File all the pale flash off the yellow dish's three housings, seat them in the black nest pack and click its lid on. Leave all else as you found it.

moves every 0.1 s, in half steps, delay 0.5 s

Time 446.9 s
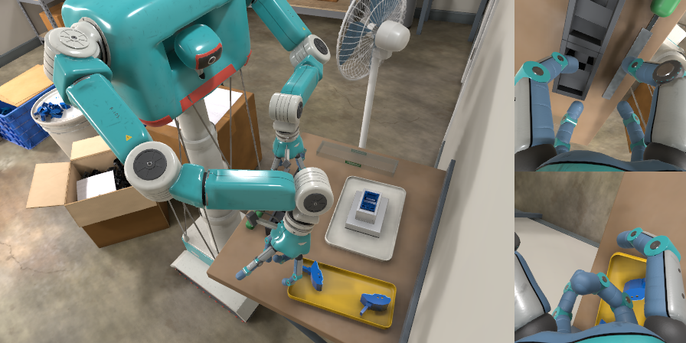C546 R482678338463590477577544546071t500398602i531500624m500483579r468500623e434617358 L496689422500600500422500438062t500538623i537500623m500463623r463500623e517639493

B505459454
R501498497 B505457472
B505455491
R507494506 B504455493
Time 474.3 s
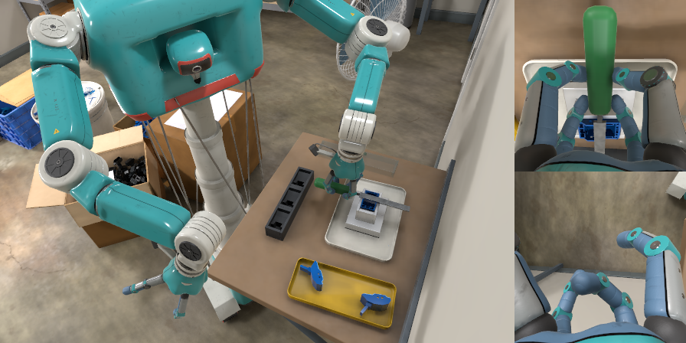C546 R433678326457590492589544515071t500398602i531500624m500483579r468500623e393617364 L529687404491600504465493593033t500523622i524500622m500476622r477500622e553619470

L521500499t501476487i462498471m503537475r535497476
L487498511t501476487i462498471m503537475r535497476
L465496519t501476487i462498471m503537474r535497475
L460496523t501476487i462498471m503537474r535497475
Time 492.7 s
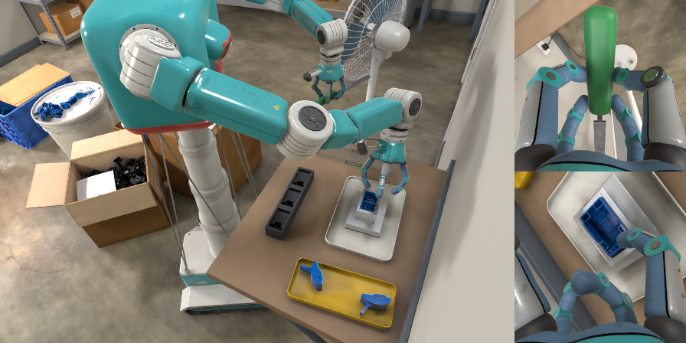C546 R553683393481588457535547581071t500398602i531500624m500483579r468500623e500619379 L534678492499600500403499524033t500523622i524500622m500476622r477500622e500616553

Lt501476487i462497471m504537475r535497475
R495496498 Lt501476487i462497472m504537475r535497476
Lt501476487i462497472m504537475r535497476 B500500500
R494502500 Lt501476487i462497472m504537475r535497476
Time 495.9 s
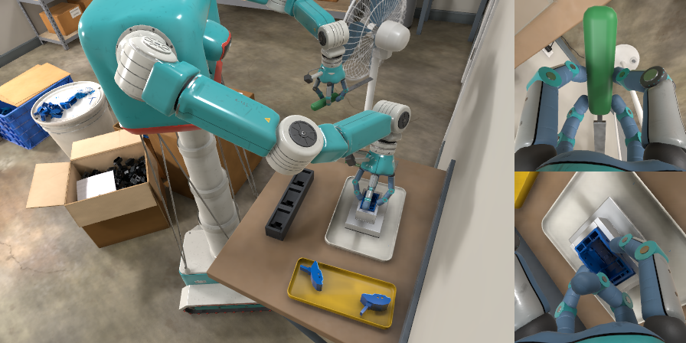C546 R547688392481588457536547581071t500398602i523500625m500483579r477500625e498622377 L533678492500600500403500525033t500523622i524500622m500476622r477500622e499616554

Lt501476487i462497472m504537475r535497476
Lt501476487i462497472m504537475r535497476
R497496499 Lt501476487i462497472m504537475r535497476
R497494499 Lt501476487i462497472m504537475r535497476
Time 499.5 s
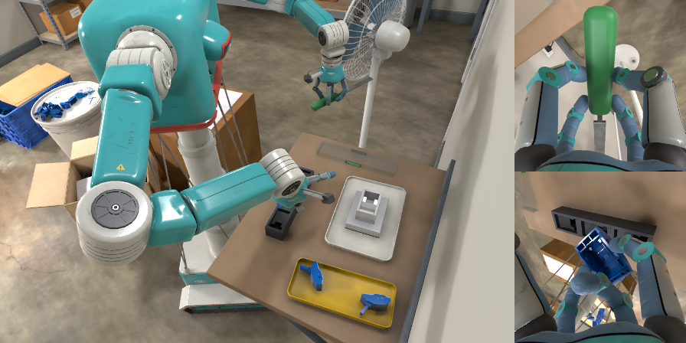C546 R496669381512587547411531467071t500398602i522500626m500483579r477500626e433599317 L533678492500600500403499525033t500523622i524500622m500476622r477500622e499616554

R482512498493482488500 Lt501476487i462497472m504537475r535497476
Lt501476487i462497472m504537475r535497476
R497498499 Lt501476487i462497472m504537475r535497476
R499498498498500501500 Lt501476487i462497472m504537475r535497476
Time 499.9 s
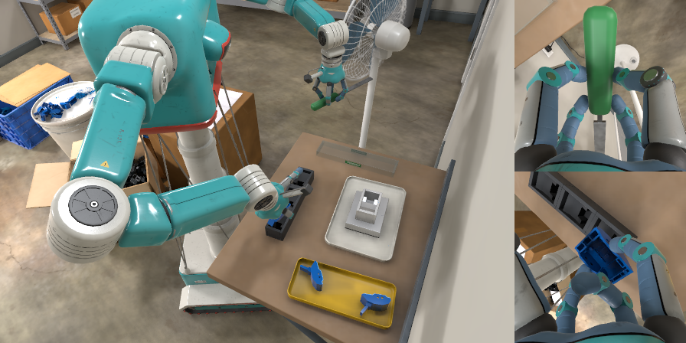C546 R486677379518588544445546431071t500398602i522500626m500483579r477500626e426595317 L533678492500600500403500525033t500523622i524500622m500476622r477500622e499616554

Lt501476487i462497472m504537475r535497476
R498498501500500500500 Lt501476487i462497472m504537475r535497476
Lt501476487i462497472m504537475r535497476
Lt501476487i462497472m504537475r535497476
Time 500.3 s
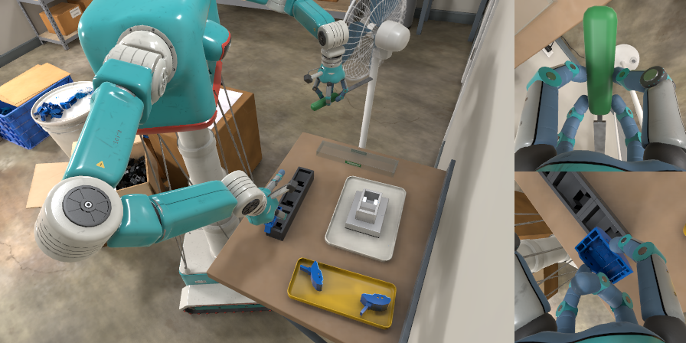C546 R482680379521588543462547421071t500398602i522500626m500483579r477500626e424594317 L533678492500600500403500525033t500523622i524500622m500476622r477500622e499616554

Lt501476487i462497472m504537475r535497476
Lt501476487i462497472m504537475r535497476
R502500506496500499500 Lt501476487i462497472m504537475r535497476
R508504521489502498500 Lt501476487i462497472m504537475r535497476
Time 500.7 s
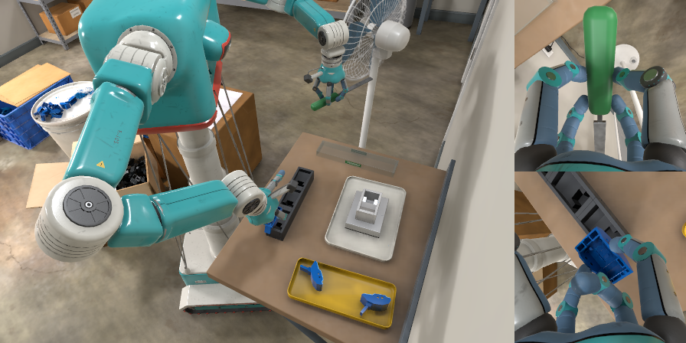C546 R482680378520588542462547420071t500398602i522500626m500483579r477500626e424595317 L533678492500600500403500525033t500523622i524500622m500476622r477500622e499616554

R515508535479502495500 Lt501476487i462497472m504537475r535497476
R521512546470504494500 Lt501476487i462497472m504537475r535497476
R525516546469506492500 Lt501476487i462497472m504537475r535497476
R520522537474504493500 Lt501476487i462497472m504537475r535497476
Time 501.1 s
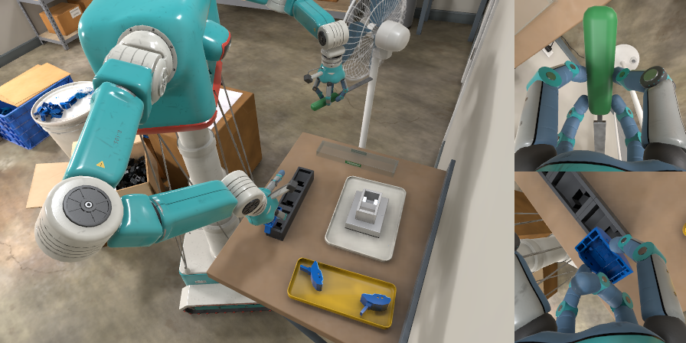C546 R482680378520588542462547420071t500398602i522500626m500483579r477500626e424595317 L533678492500600500403500525033t500523622i524500622m500476622r477500622e499616554

R510526522482502496500 Lt501476487i462497472m504537475r535497476
R503528508 Lt501476487i462497472m504537475r535497476
R497524499 Lt501476487i462497472m504537475r535497476
R493518494 Lt501476487i462497472m504537475r535497476
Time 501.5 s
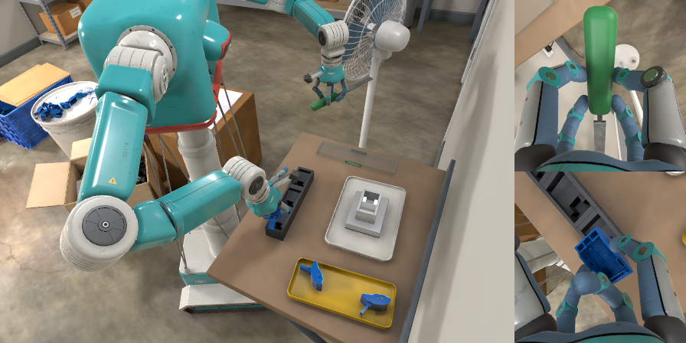C546 R486683386524593526462534414071t500398602i522500626m500483579r477500626e427616322 L533678492500600500403500525033t500523622i524500622m500476622r477500622e499616554

R493512494 Lt501476487i462497472m504537475r535497476
R493504498 Lt501476487i462497472m504537475r535497476
R492500501503500501500 Lt501476487i462497472m504537475r535497476
R494500500508500504500 Lt501476487i462497472m504537475r535497476
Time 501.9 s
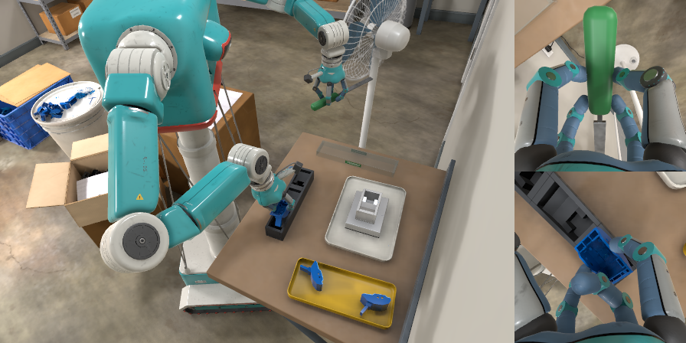C546 R488689390527595516461526412071t500398602i522500626m500483579r477500626e429626326 L533678492500600500403500525033t500523622i524500622m500476622r477500622e499616554

R497502497512498510500 Lt501476487i462497472m504537475r535497476
R500504494518498515500 Lt501476487i462497472m504537475r535497476
R504504492520498514500 Lt501476487i462497472m504537475r535497476
R503504490518500508500 Lt501476487i462497472m504537475r535497476
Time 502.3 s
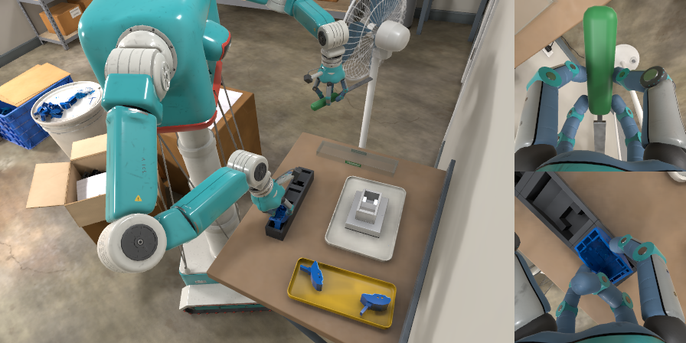C546 R487692389527595516461526412071t500398602i522500626m500483579r477500626e428626326 L533678492500600500403500525033t500523622i524500622m500476622r477500622e499616554

R501506491515500501500 Lt501476487i462497472m504537475r535497476
R499506492512500498500 Lt501476487i462497472m504537475r535497476
R500504494508500497500 Lt501476487i462497472m504537475r535497476
Lt501476487i462497472m504537475r535497476
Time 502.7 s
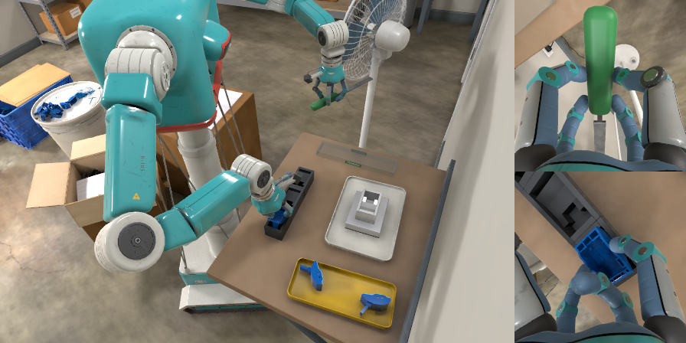C546 R487693389519595526459532414071t500398602i522500626m500483579r477500626e429621324 L533678492500600500403500525033t500523622i524500622m500476622r477500622e499616554

R498500501501500497500 Lt501476487i462497472m505537475r535497476
R498498501 Lt501476487i462497472m505537475r535497476
Lt501476487i462497472m505537475r535497476
Lt501476487i462497472m505537475r535497476
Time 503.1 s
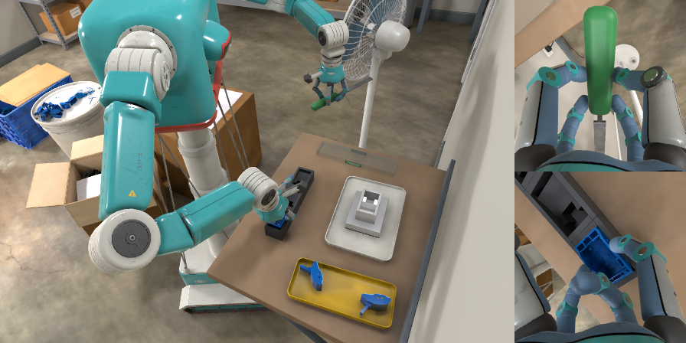C546 R487694387518592536459540418071t500398602i522500626m500483579r477500626e427619323 L533678492500600500403500525033t500523622i524500622m500476622r477500622e499616554

Lt501476487i462497472m505537475r535497476
Rt500501501i511500500r489500500 Lt501476487i462497472m505537475r535497476
Rt500500501i510500500r490500500 Lt501476487i462497472m505537475r535497476
Lt501476487i462497472m505537475r535497476
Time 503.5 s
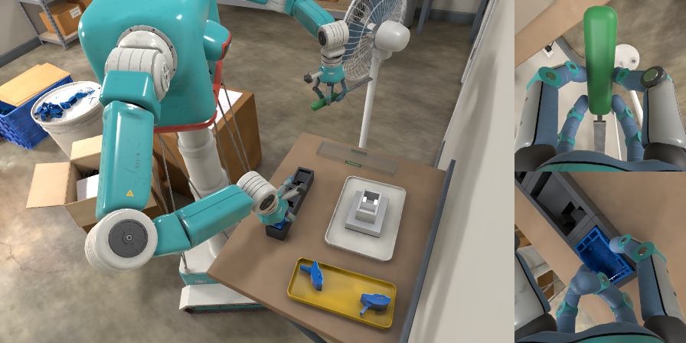C546 R487695387519591537460541418071t500398602i522500626m500483579r477500626e427619323 L533678492500600500403500525033t500523622i524500622m500476622r477500622e499616554

Ri510500499r490500499 Lt501476487i462497472m505537475r535497476
Ri509500498r491500498 Lt501476487i462497472m505537475r535497476
Rt500499499 Lt501476487i462497472m505537475r535497476
Lt501476487i462497472m505537475r535497476
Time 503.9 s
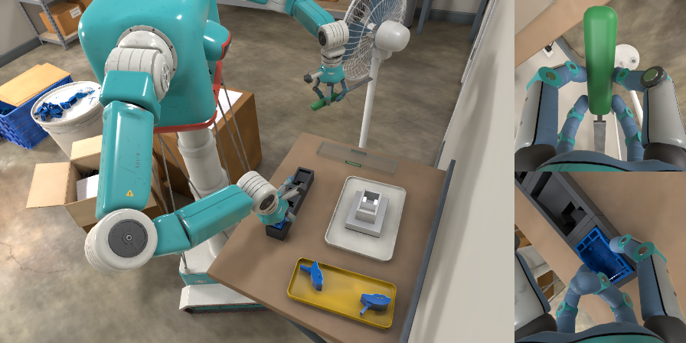C546 R487695387519591537460541418071t500398603i523500626m500483579r476500626e427619323 L533678492500600500403500525033t500523622i524500622m500476622r477500622e499616554

Ri502500499 Lt501476487i462497472m505537475r535497476
Rt500501500 Lt501476487i462497472m505537475r535497476
Rt500501501 Lt501476487i462497472m505537475r535497476
Lt501476487i462497472m505537475r535497476
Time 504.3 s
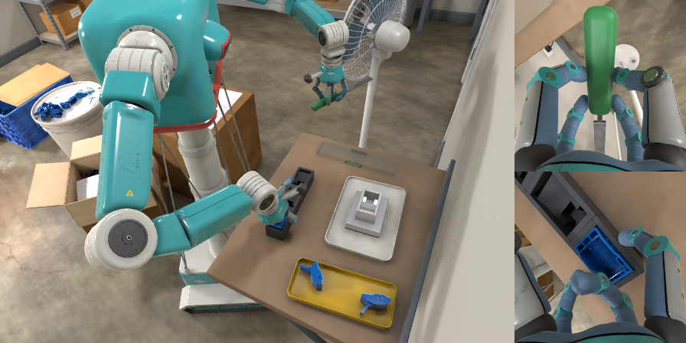C546 R487695387519591537460541418071t500399603i536500624m500483579r463500624e427619323 L533678492500600500403500525033t500523622i524500622m500476622r477500622e499616554

Rt500497497 Lt501476487i462497472m505537475r535497476
Lt501476487i462497472m505537475r535497476
R497490499t500499499 Lt501476487i462497472m505537475r535497476
R496472495 Lt501477487i462497472m505537475r535497476
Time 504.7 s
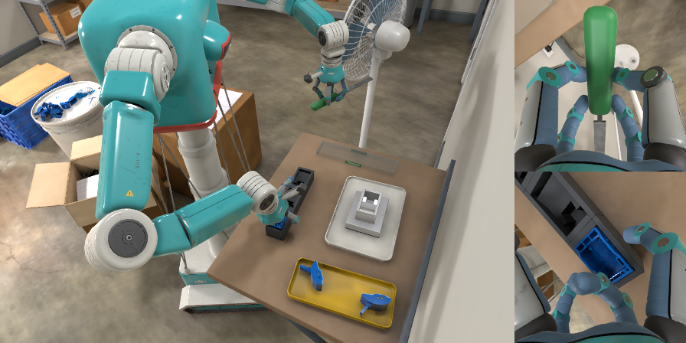C546 R487695387519591537460541418068t500401606i539500623m500483579r460500624e427619323 L533678492500600500403500525033t500523622i524500622m500476622r477500622e499616554

R503458480498506505500 Lt501477487i462497472m505537475r535497476
R517456453491520516500 Lt501476487i462497472m505537475r535497476
R532464431486534524500 Lt501476487i462497472m505537475r535497476
R547472413481544530500 Lt501477487i462497472m505537475r535497476
R553480402478550532500 Lt501477487i462497472m505537475r535497476
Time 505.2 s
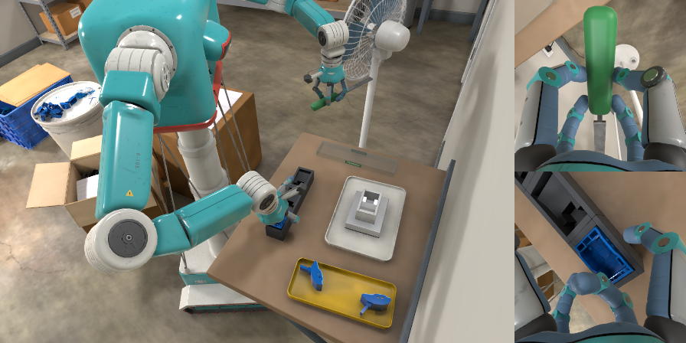C546 R487694387519591537460541418071t500398602i539500623m500483579r460500624e427617322 L533678492500600500403500525033t500523622i524500622m500476622r477500622e499616554

R555488399474552529500 Lt501477487i462497472m505537475r535497476
R550496405473550525500 Lt501477488i462497472m505537476r535497476
R544502416474546522500 Lt501477488i462497472m505537476r535497476
R533506433478536516500 Lt501477487i462497472m505537475r535497476
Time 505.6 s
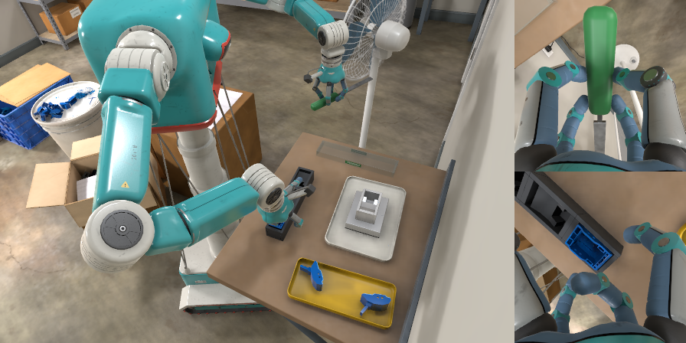C546 R492686375512596527441529425072t500398602i539500623m500483579r460500624e433609319 L533678492500600500403500525033t500523622i524500622m500476622r477500622e499616554

R523506453484526510500 Lt501477487i462497472m505537475r535497476
R515502471491516503500 Lt501477487i462497472m505537475r535497476
Lt501477488i462497472m505537475r535497476
R499498496498500501500 Lt501477488i462497472m505537475r535497476
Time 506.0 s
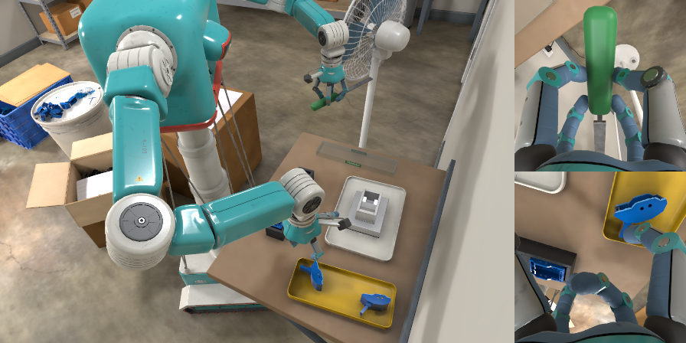C546 R502684356500600509416504446072t500398602i539500623m500483579r460500624e440609320 L533678492500600500403500525033t500523622i524500622m500476622r477500622e499616554

Lt501477488i462497472m505537475r535497476
Lt501477487i462497472m505537475r535497476
R499504503 Lt501477487i462497472m505537475r535497476
R499516504499502498500 Lt501477488i462497472m505537475r535497476
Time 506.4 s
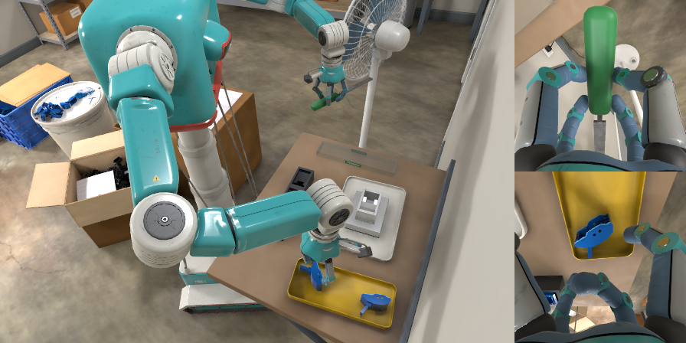C546 R508686345492600498407491465072t500398602i539500623m500483579r460500624e447612322 L533678492500600500403500525033t500523622i524500622m500476622r477500622e499616554

R499528504 Lt501477488i462497472m505537475r535497476
R499536504 Lt501477488i462497472m505537475r535497476
R499536504 Lt501477488i462497472m505537475r535497476
R499530503 Lt501477488i462497472m505537475r535497476
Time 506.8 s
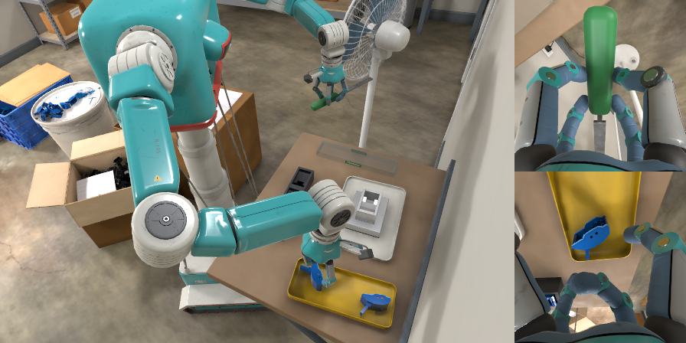C546 R508686345491600497407491465072t500398602i539500623m500483579r460500624e447612322 L533678492500600500403500525033t500523622i524500622m500476622r477500622e499616554

R498526501 Lt501477488i462497472m505537475r535497476
R498524501 Lt501477488i462497472m505537475r535497476
R500516500 Lt501477488i462497472m505537475r535497476
R499506498 Lt501477488i462497472m505537475r535497476
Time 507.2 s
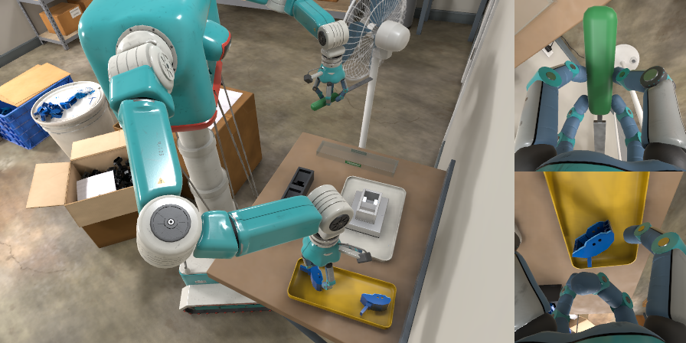C546 R508693346492600497406491466072t500398602i539500623m500483579r460500624e448617324 L533678492500600500403500525033t500523622i524500622m500476622r477500622e499616554

R498500501 Lt501477488i462497472m505537475r535497476
Lt501477488i462497472m505537475r535497476
Lt501477488i462497472m505537475r535497476
Ri490500501r512500500 Lt501477488i462497472m505537475r535497476
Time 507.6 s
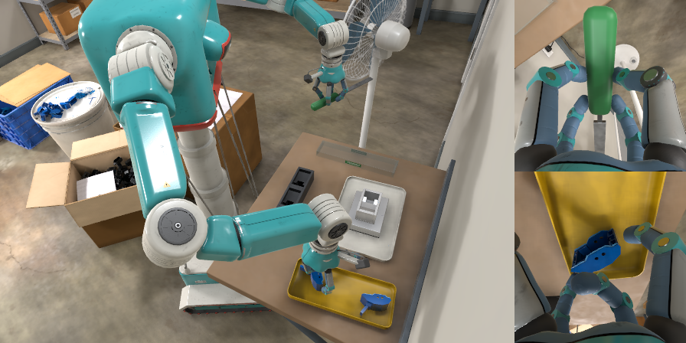C546 R508698346492600497406491466072t500398602i539500623m500483579r460500624e448619326 L533678492500600500403500525033t500523622i524500622m500476622r477500622e499616554

Ri491500501r510500501 Lt501477488i462497472m505537475r534497476
Ri490500501r510500500 Lt501477488i462497472m505537475r534497476
Ri489500499r511500499 Lt501477488i462497472m505537475r534497476
Ri489500499r512500499 Lt501477488i462497472m505537475r534497476
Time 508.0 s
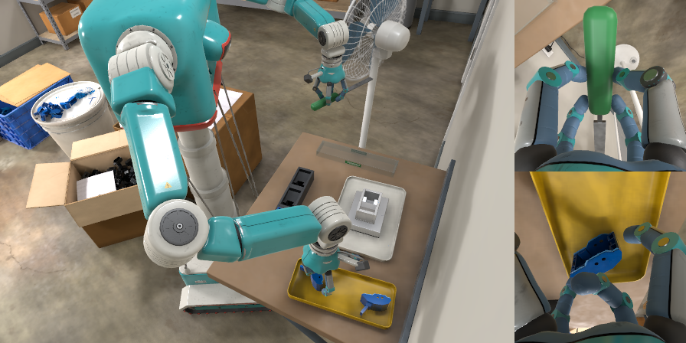C546 R508699346492600497406491466072t500398602i539500623m500483579r460500624e448620326 L533678492500600500403500525033t500523622i524500622m500476622r477500622e499616554

Ri488500498 Lt501477488i462497472m505537475r534497476
Ri488500498r513500498 Lt501477488i462497472m505537475r534497476
Lt501477488i462497472m505537475r534497476
Lt501477488i462497472m505537475r534497476
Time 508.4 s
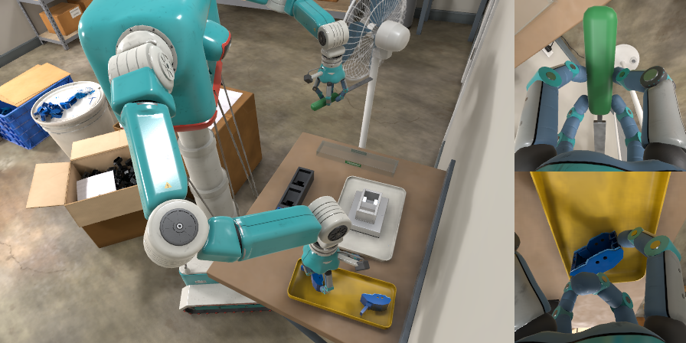C546 R508699346492600497406491466072t500398602i532500625m500483579r469500624e448620326 L533678492500600500403500525033t500523622i524500622m500476622r477500622e499616554

Lt501477488i462497472m505537475r534497476
Lt501477488i462497472m505537475r534497476
Lt501477488i462497472m505537475r534497476
Lt501477488i462497472m505537475r534497476
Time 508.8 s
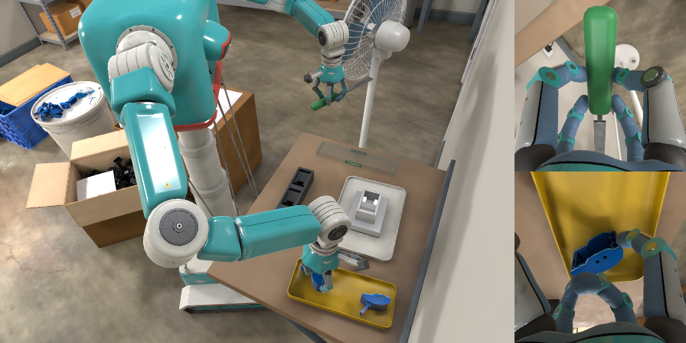C546 R508699346492600497406491466072t500398602i531500626m500483579r470500626e448620326 L533678492500600500403500525033t500523622i524500622m500476622r477500622e499616554

R497490499 Lt501477488i462497472m505537475r534497476
R497470499 Lt501477488i462497472m505537475r534497476
R492454501506500493500 Lt501477488i462497472m505537475r534497476
R481446505515496484500 Lt501477488i462497472m505537475r534497476
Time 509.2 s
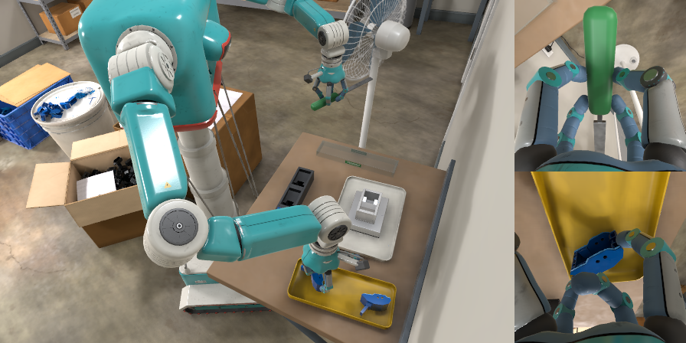C546 R508699346492600497406491466072t500398602i531500626m500483579r470500626e448620326 L533678492500600500403500525033t500523622i524500622m500476622r477500622e499616554

R462454512528492471500 L497496499t501477488i462497472m505537475r534497476
R447474519540488458500 Lt501477488i462497472m505537475r534497476
R440492522544486452500 Lt501477488i462497472m505537475r534497476
R442502523544486452500e390476498 Lt501477488i462497472m505537475r534497476
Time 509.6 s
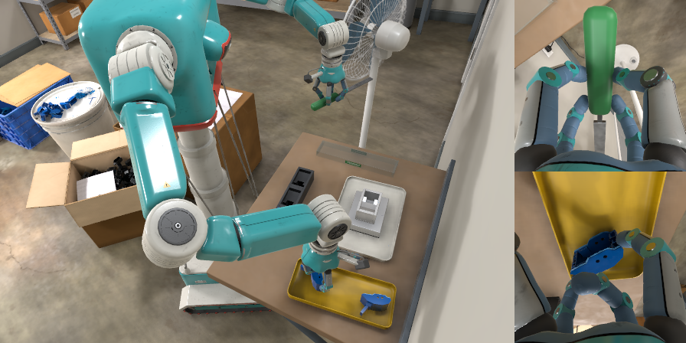C546 R508695346492600497406492466072t500398602i531500626m500483579r470500626e446616324 L533678492500600500403499525033t500523622i524500622m500476622r477500622e499616554

R444508523542488451500e377526519 Lt501477488i462497472m505537475r534497476
R446514516537490450500e364578548 Lt501477488i462497472m505537475r534497476
R443518512537492450500e364606576 Lt501477488i462497472m505537475r534497476
R443524514535492449500 Lt501477488i462497472m505537475r534497476
